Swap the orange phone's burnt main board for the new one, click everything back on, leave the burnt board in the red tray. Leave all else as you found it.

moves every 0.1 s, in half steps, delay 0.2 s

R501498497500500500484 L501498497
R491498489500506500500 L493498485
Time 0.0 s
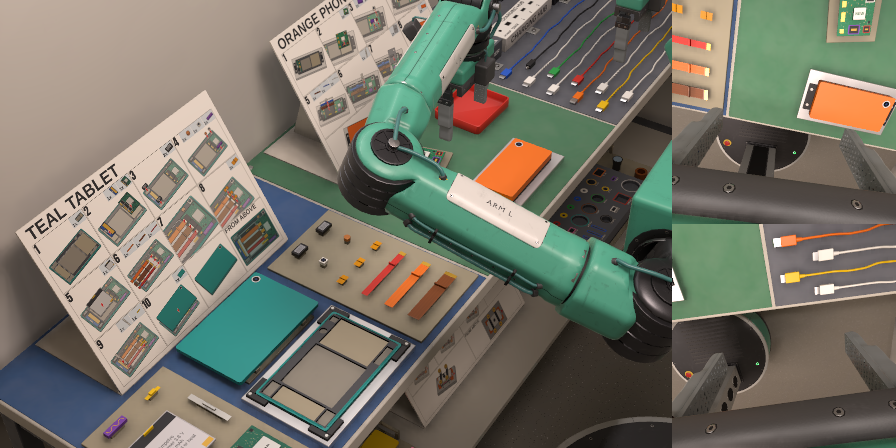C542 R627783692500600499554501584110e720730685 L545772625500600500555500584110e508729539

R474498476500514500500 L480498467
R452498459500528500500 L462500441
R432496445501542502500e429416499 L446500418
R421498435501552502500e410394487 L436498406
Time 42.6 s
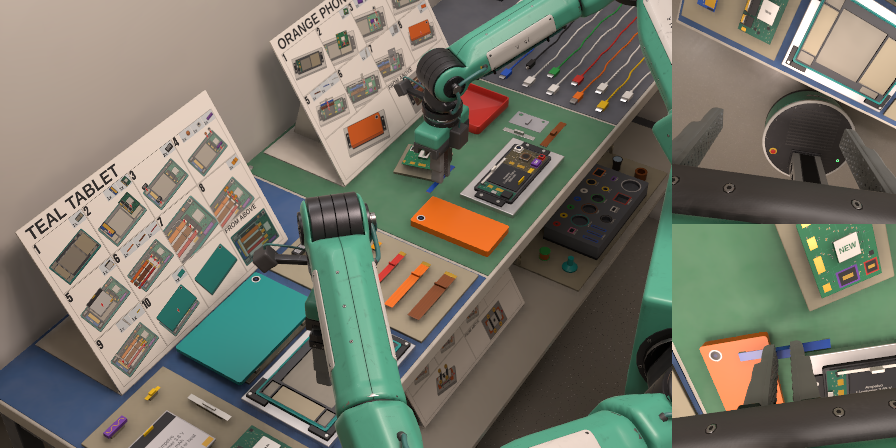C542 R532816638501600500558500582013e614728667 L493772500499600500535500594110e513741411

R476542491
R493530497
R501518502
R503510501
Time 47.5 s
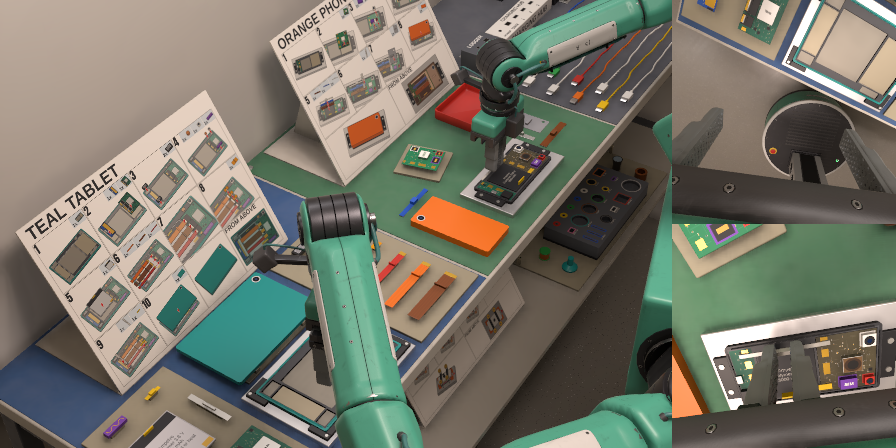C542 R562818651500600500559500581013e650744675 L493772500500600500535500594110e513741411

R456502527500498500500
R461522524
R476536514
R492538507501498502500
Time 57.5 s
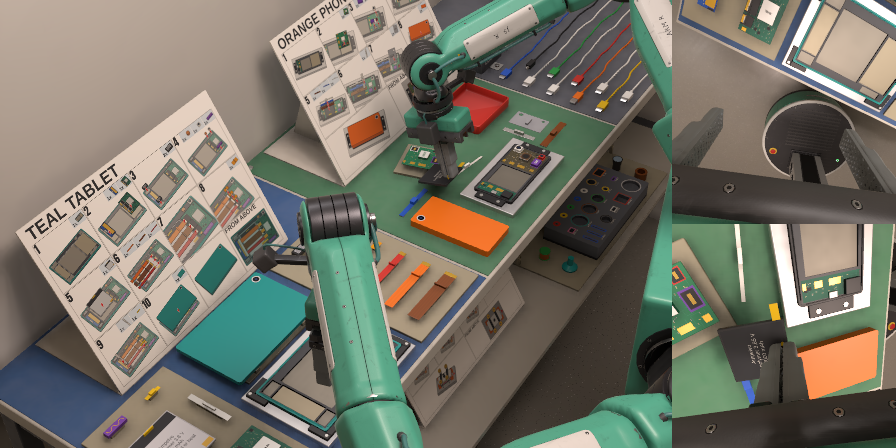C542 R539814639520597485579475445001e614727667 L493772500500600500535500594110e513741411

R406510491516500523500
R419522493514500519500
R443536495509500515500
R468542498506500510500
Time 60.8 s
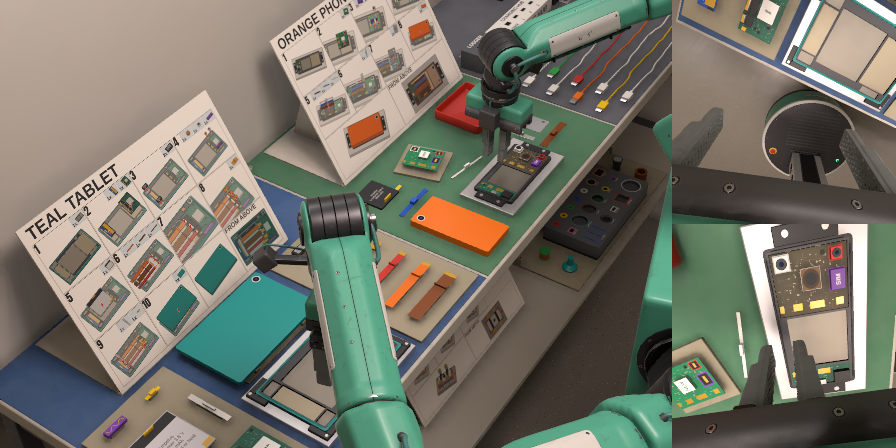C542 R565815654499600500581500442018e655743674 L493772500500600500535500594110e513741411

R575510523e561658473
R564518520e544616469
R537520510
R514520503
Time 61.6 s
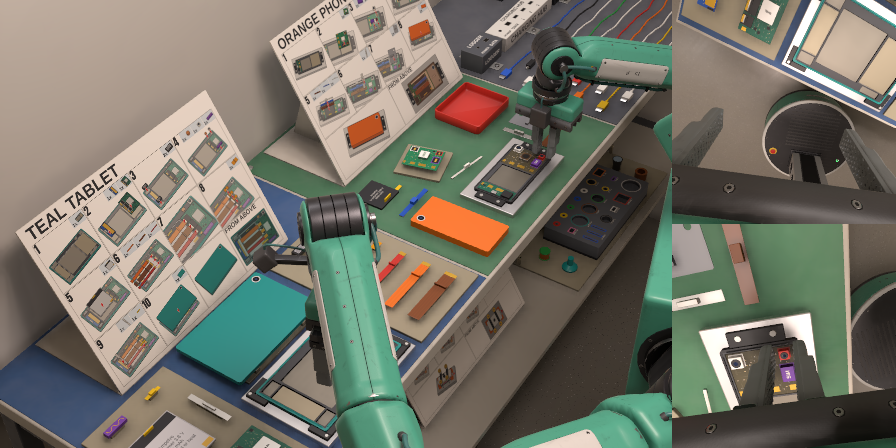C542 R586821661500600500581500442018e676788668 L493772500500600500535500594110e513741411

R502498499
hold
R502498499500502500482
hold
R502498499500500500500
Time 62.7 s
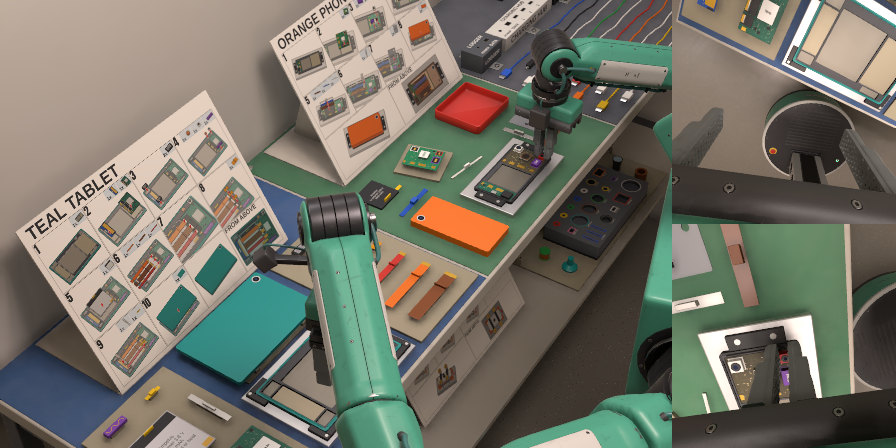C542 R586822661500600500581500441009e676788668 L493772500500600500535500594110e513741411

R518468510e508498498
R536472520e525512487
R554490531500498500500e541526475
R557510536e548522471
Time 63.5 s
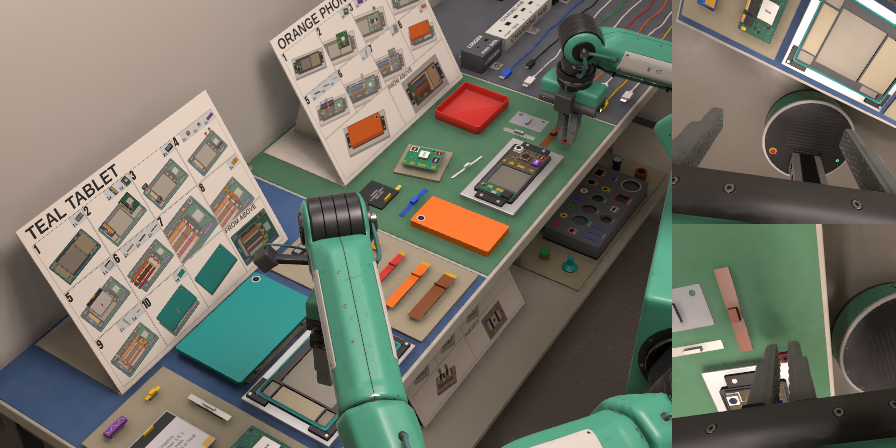C542 R598820669500600499581500442009e686793662 L493772500499600500535500594110e513741411

R501514497
R501508497
hold
hold
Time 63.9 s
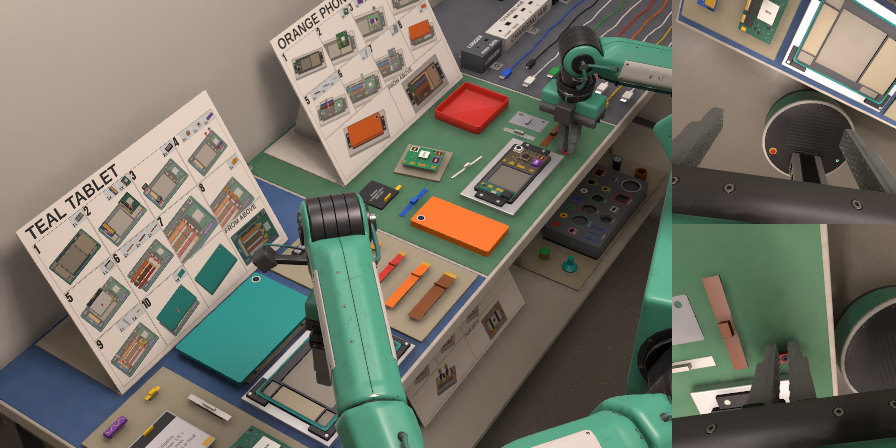C542 R599826669500600500581500442009e689791661 L493772500500600500535500594110e513741411

R502498499
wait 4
R501498497500500500512
hold
hold
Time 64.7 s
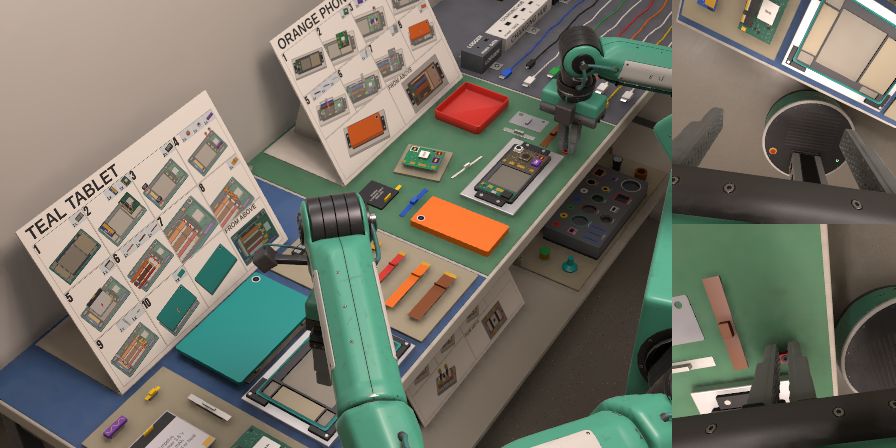C542 R599826669500600500581500442009e689791661 L493772500500600500535500594110e513741411

R502498499
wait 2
R501494497
R501482497
R499470498500492500500
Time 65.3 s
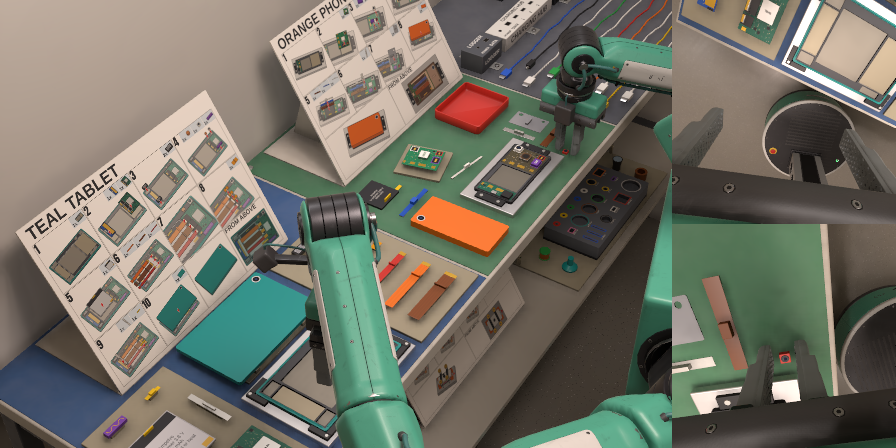C542 R599826669500600500581500442021e689791661 L493772500500600500535500594110e513741411

R495462496500478500500
R486464497500458500500
R474470495502438499500
R462478495502422499500
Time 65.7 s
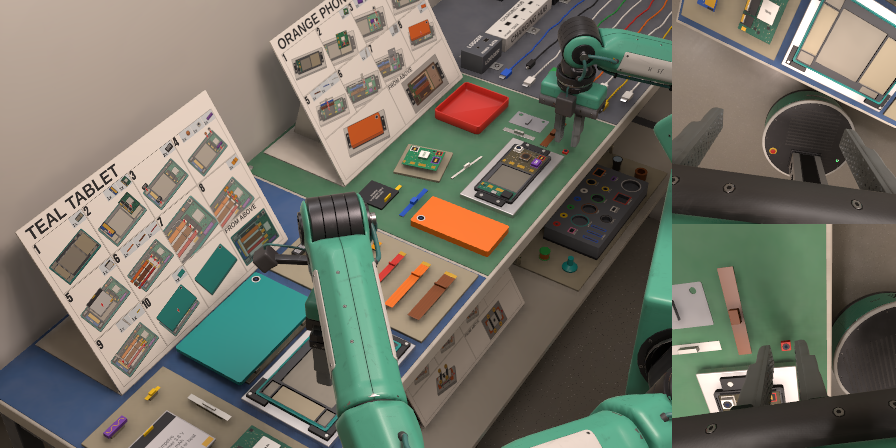C542 R598820669500600500587500451021e687790662 L493772500500600500535500594110e513741411

R455484492500412500500
R454490493500408500500
R454496493500408500500
R454500493502410499500
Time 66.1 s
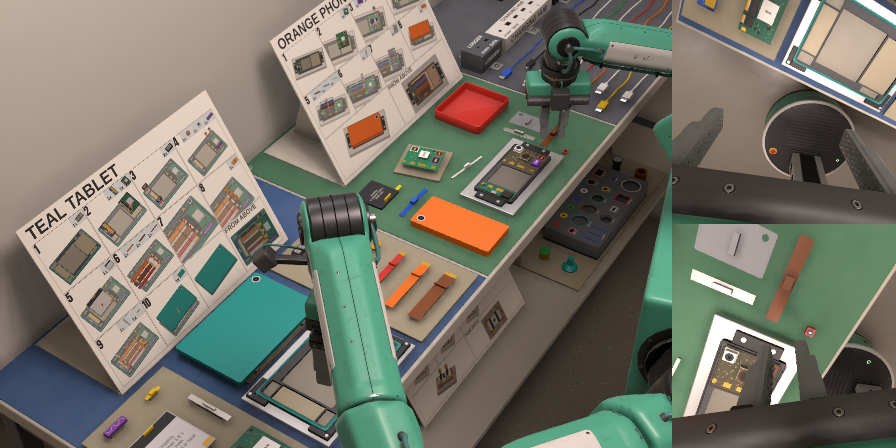C542 R588816668500600500599500515021e679780669 L493772500500600500535500594110e513741411

R454502493501412502500
R459504494501422502500
R469508495500442500500
R480514494500464500500
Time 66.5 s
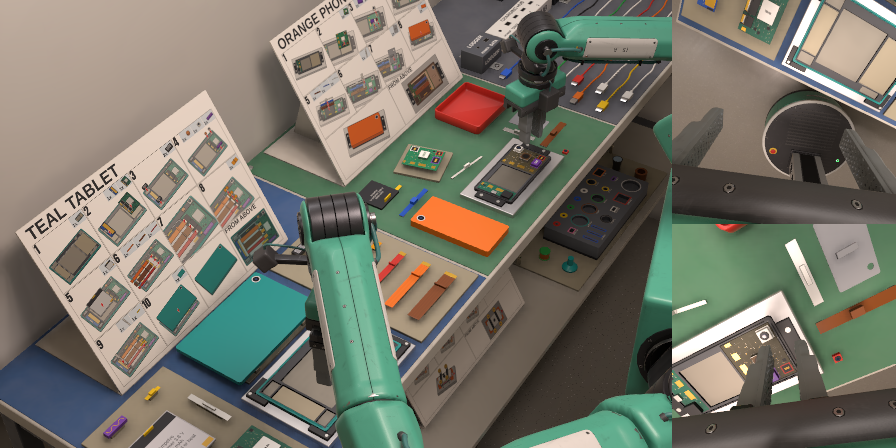C542 R579817667500600500571500570021e671770673 L493772500500600500535500594110e513741411

R491518496
R499518498
R502514499
R502508499
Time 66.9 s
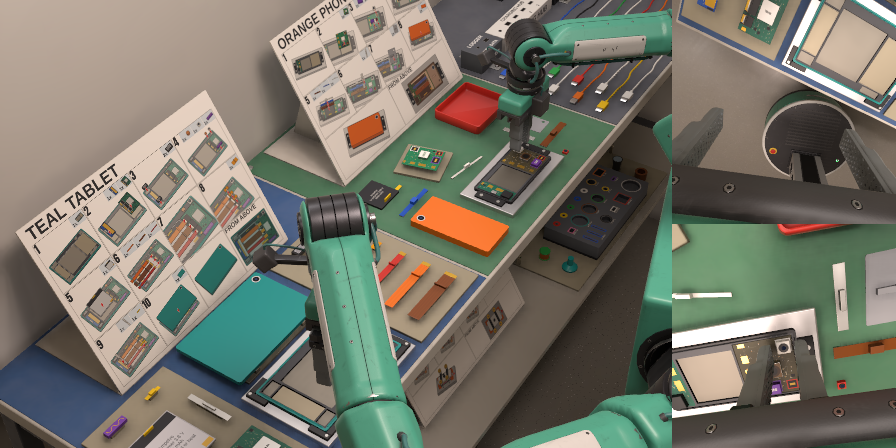C542 R576820667500600500559500581021e668767674 L493772500500600500535500594110e513741411

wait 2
R501498497
hold
R502498499500498500479
hold
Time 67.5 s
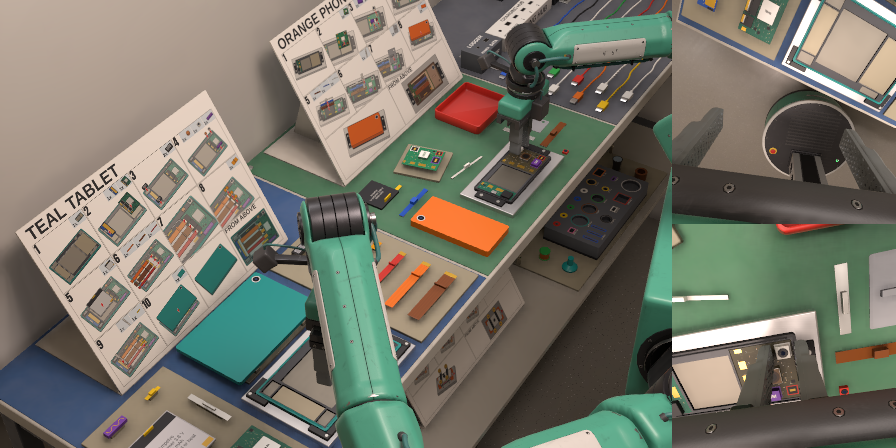C542 R576822667500600500559500581021e668767674 L493772500500600500535500594110e513741411

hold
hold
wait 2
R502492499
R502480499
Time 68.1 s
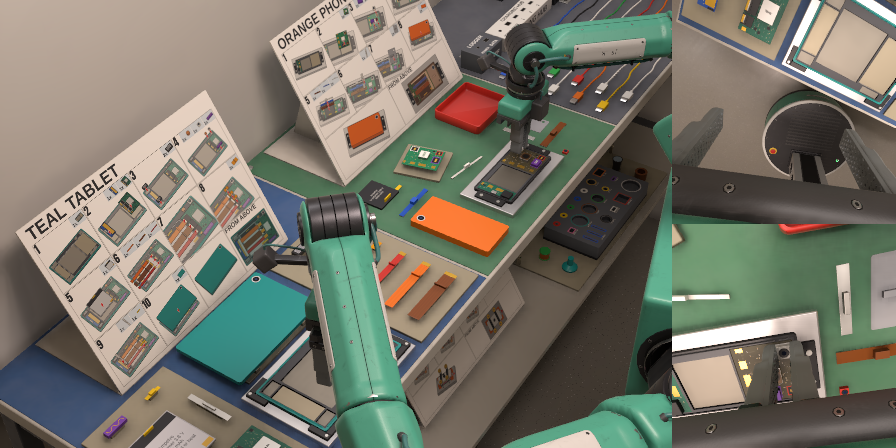C542 R576822667500600499559501581012e668767674 L493772500500600500535500594110e513741411

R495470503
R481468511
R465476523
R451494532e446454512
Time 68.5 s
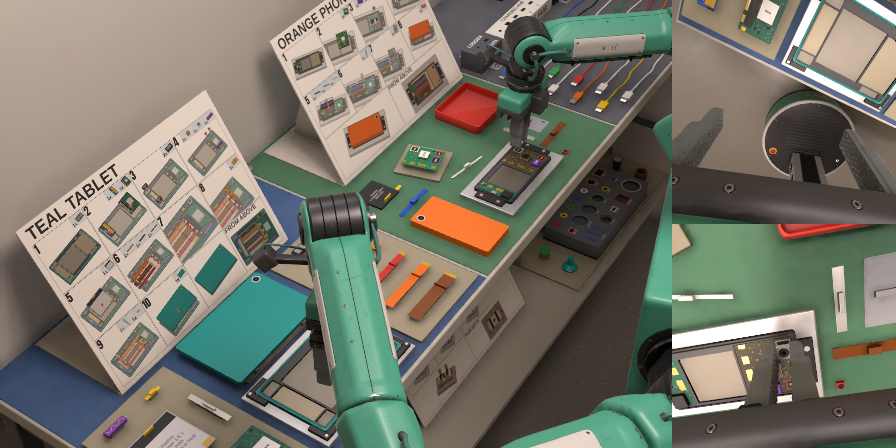C542 R575818668500600500559501581012e668766674 L493772500499600500535500594110e513741411

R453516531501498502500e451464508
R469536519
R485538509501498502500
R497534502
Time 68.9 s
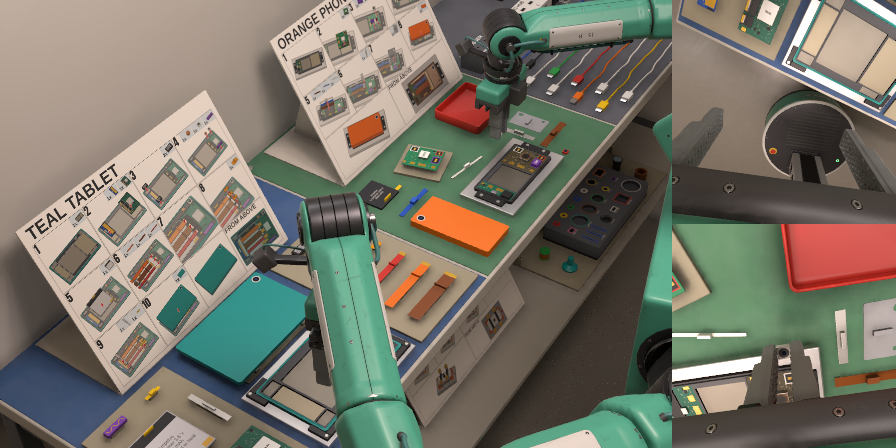C542 R565820674500600500558500582013e658757676 L493772500500600500535500594110e513741411

R499522498
R502514496
R502506499
R502502499
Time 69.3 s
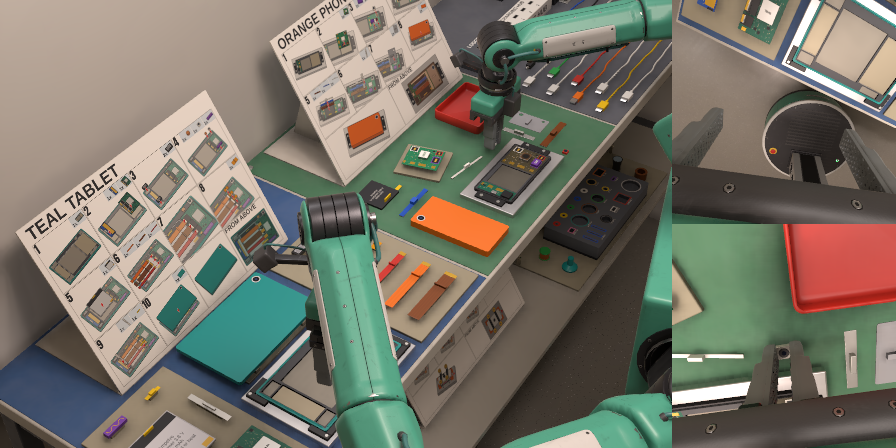C542 R564825675500600500558500582012e656756676 L493772500499600500535500594110e513741411

R502500499
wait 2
R502500499500500500510
R502500499500500500509
hold
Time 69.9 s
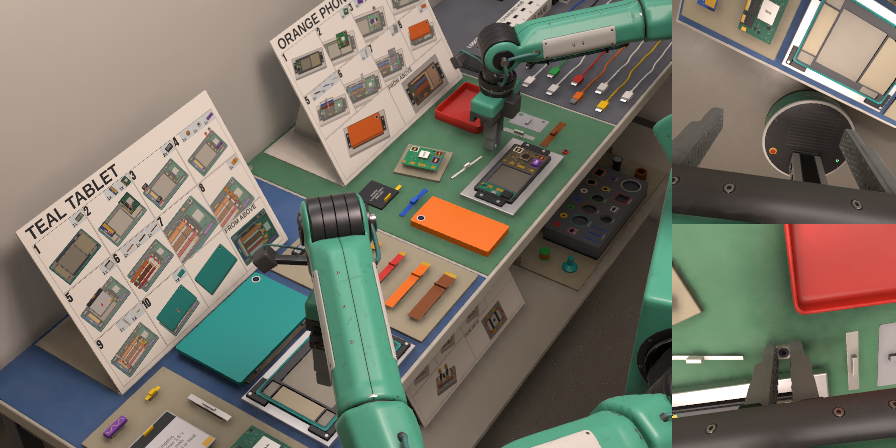C542 R564826675500600500558500582012e656756676 L493772500500600500535500594110e513741411

hold
hold
R502494499
R502488499
R501478497
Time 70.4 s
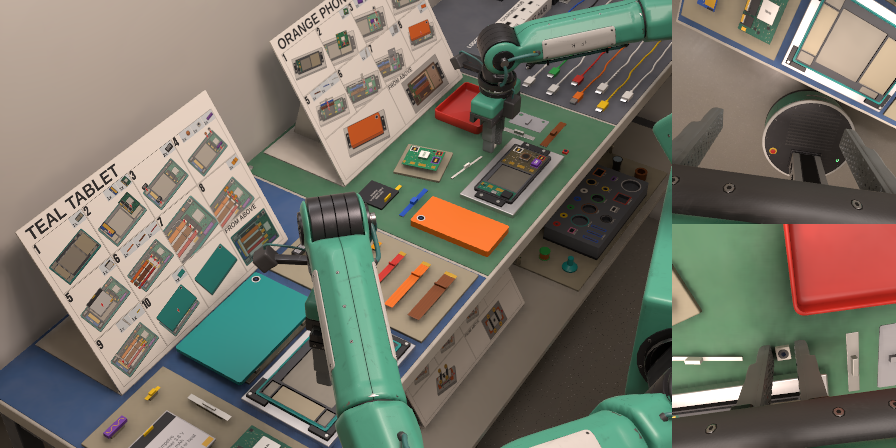C542 R564826675500600500558500582021e656756676 L493772500500600500535500594110e513741411

R510464489
R527452472
R545454451500502500500
R565472433
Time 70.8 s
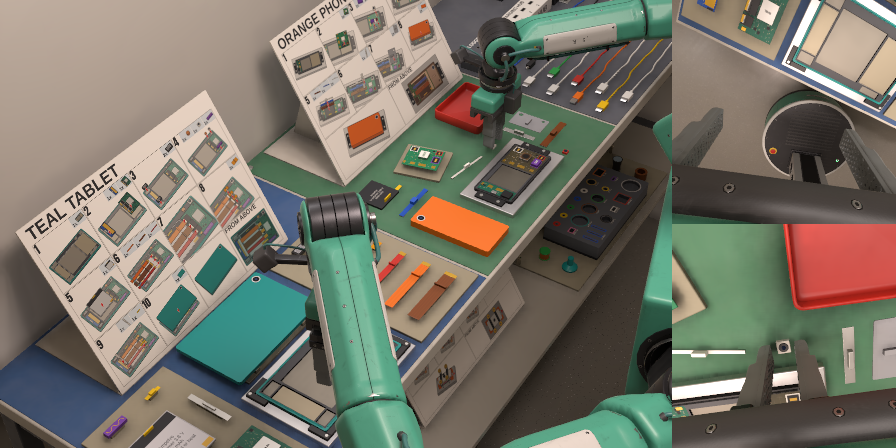C542 R565822674500600500558500582021e657756676 L493772500500600500535500594110e513741411

R570494427500502500505
R563510434
R544520452
R522522475
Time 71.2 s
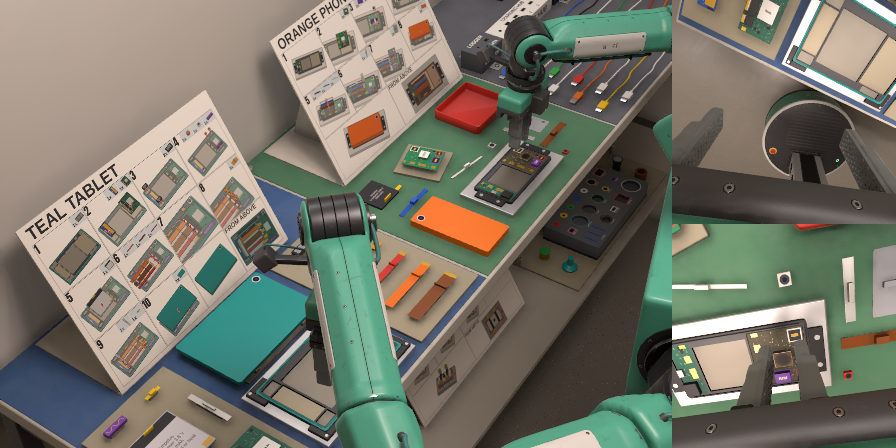C542 R576816662499600500558501581026e669767674 L493772500500600500535500594110e513741411

R508520493
R502514499
R502510499
hold
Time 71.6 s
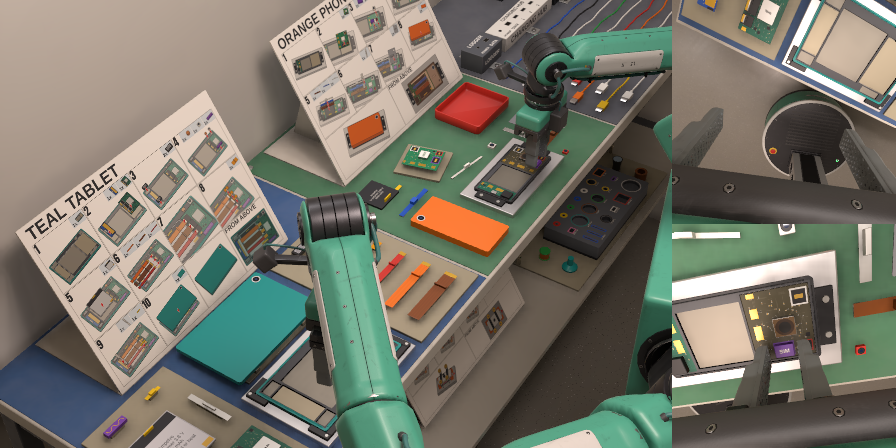C542 R582821656500600500559500581026e673773672 L493772500500600500535500594110e513741411

hold
hold
R502498499500500500474
hold
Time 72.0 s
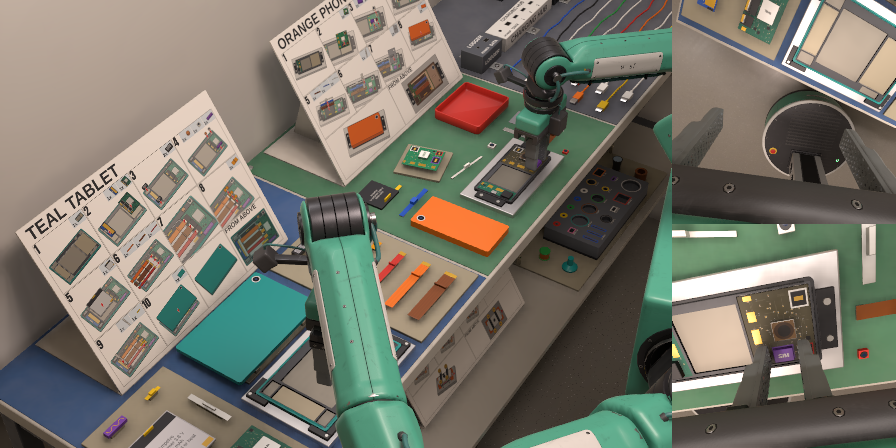C542 R582822656500600500559501581026e673773672 L493772500500600500535500594110e513741411

R502498499
hold
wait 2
R502490499
R502480499
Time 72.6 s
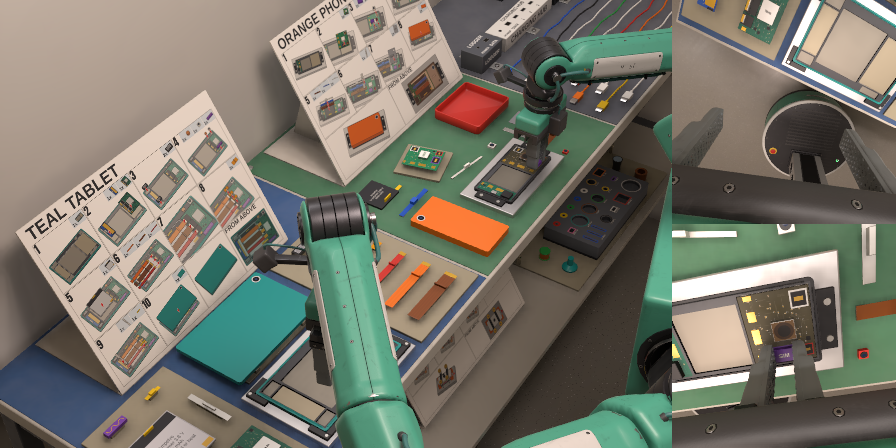C542 R582822656500600500559501581017e673773672 L493772500500600500535500594110e513741411

R510472508
R528468527
R548474548
R560484564e543560471
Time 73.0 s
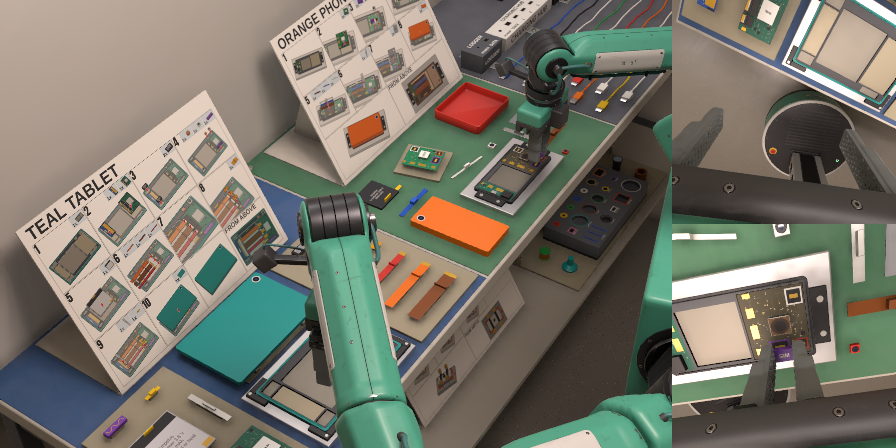C542 R583818657500600499558501581017e674773672 L493772500500600500535500594110e513741411

R568496573502500499500e543558467
R571508574e547546465
R563520565502498499500e544526469
R546538549e538512474
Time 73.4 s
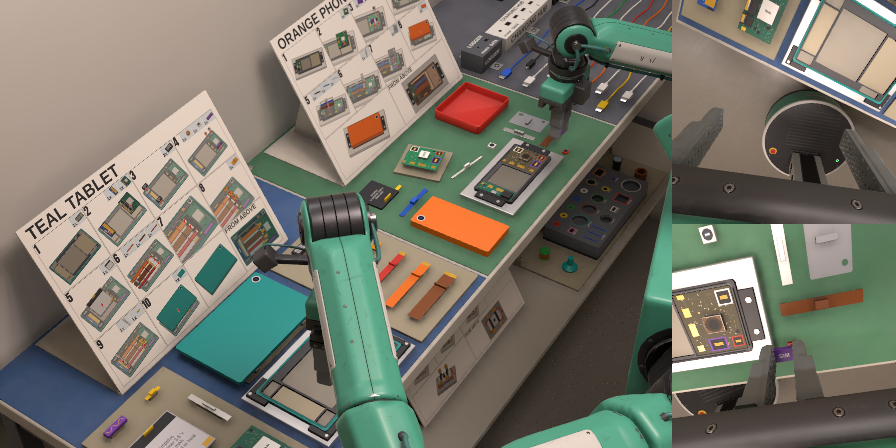C542 R597816673499600499558501581017e686789663 L493772500500600500535500594110e513741411

R528544530e520510483
R513536513
R504522502
R502512499
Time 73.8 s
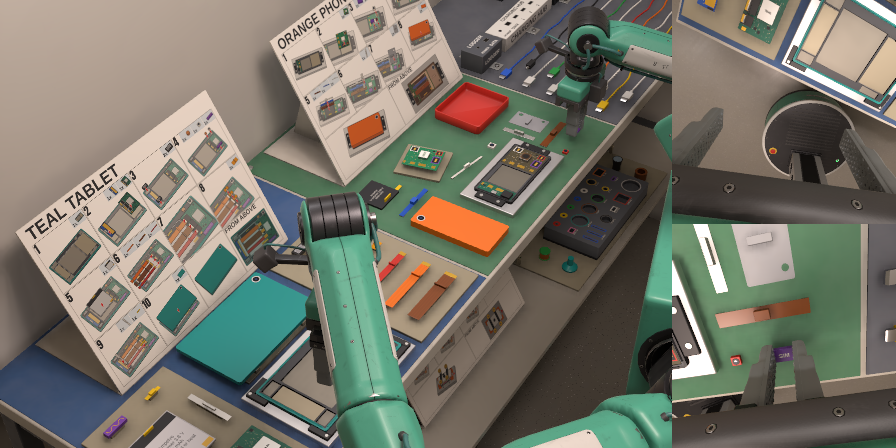C542 R604824680500600499558501582017e691792659 L493772500500600500535500594110e513741411

R501506497
hold
hold
R501502497500500500511
hold
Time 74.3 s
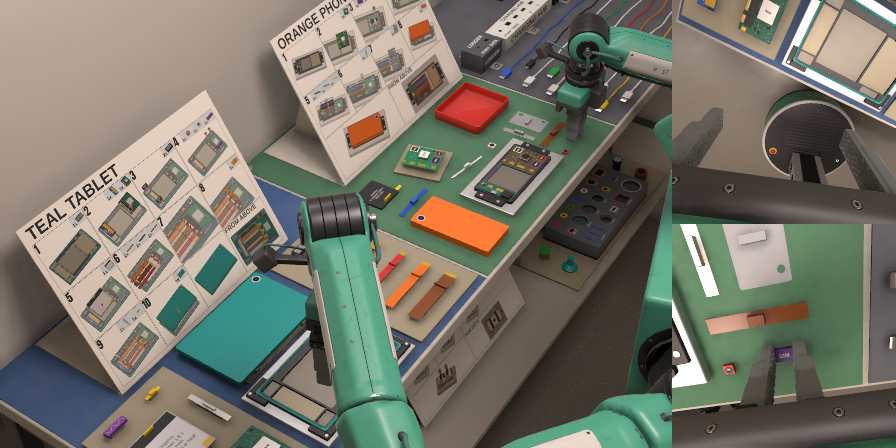C542 R604826680500600500558500582017e692792659 L493772500500600500535500594110e513741411

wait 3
R501498497
R501494497
R501484497
R501472497
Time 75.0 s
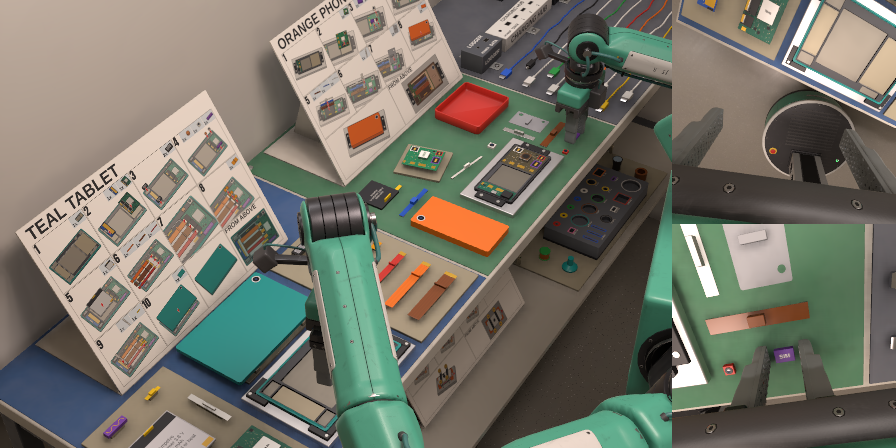C542 R604826680500600500558500582028e692792659 L493772500500600500535500594110e513741411

R487458487
R469450472
R447458455
R433476443500502500500
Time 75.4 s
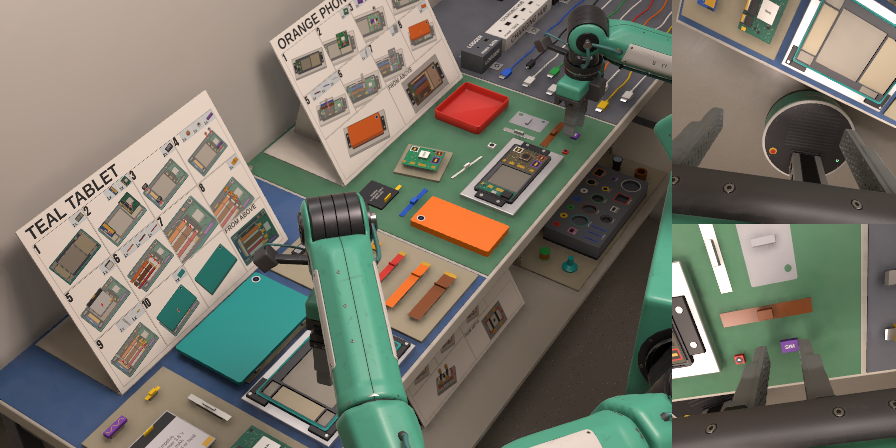C542 R601819678500600500558500582028e689790662 L493772500499600500535500594110e513741411

R424492436
R424500436
R434508444
R447516455
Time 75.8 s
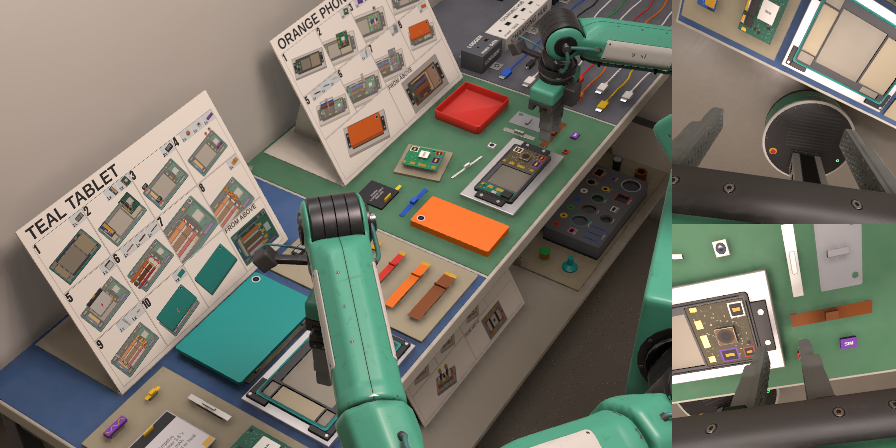C542 R588816667500600500558500581028e680780668 L493772500500600500535500594110e513741411

R469520472
R490520487
R501516497
R503512501
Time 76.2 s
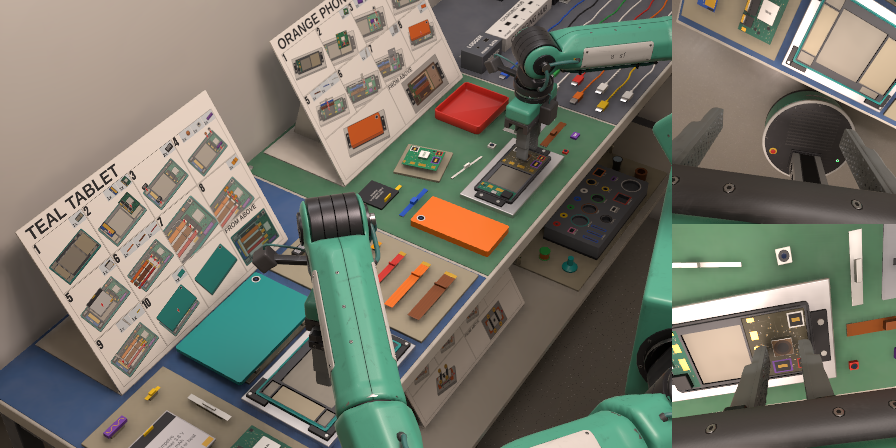C542 R578820660500600500559499581028e670768673 L493772500500600500535500594110e513741411

R502506499
hold
hold
R502498499
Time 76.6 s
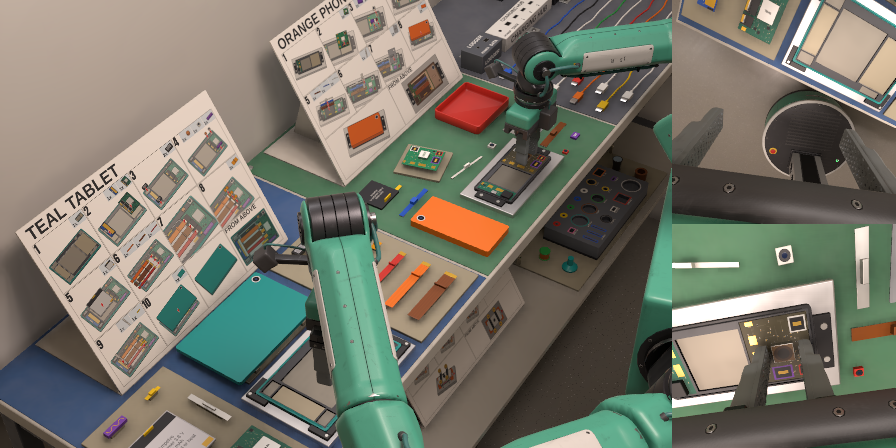C542 R578822660500600500559500581028e670768673 L493772500500600500535500594110e513741411

R502498499500500500472
hold
hold
hold
hold
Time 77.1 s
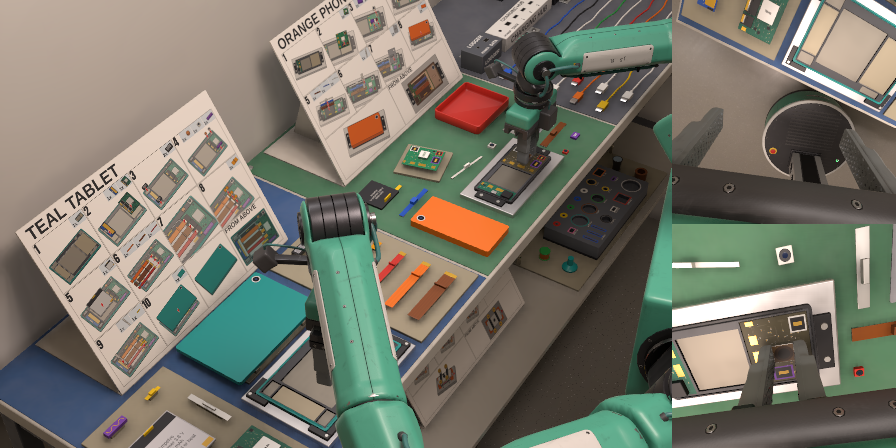C542 R578822660500600500559500581019e670768673 L493772500500600500535500594110e513741411

hold
R502496499
R502486499
R499474503
R490468522
R475468548
R463476574
